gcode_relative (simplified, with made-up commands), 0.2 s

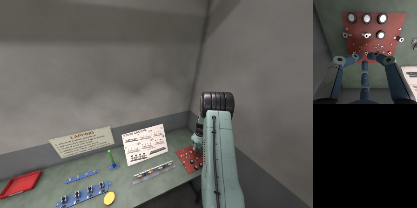R 261 -436 94, 0 1 -100, 75 66 0, 14, tips 0 -15 147, 13 7 146, -13 8 147. Base. Camera 41 151 800, 67 -56 -49, -64 -77 0

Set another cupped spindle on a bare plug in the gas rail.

G91 G1 X-3.8 Y-12.7 Z-16.1 A0.0 B0.0 C0.0 S14.3
